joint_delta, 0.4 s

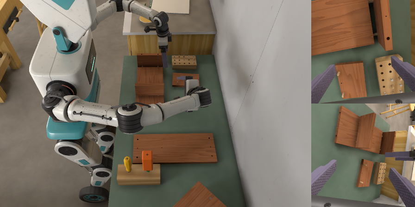R joints 103 23 -117 58 -19 75 11, 540 -39 226, -24 70 -67, 0 69 72, 121. L joints 84 59 -82 103 -97 89 -140, 485 308 138, 11 0 -99, 5 100 1, 128. Torso joints 371. Base. Camera 420 -864 1180, 0 62 -78, 100 -1 -1

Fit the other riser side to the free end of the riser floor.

R504500501499501503503500 L467382457396415379509501 T495 B500500500
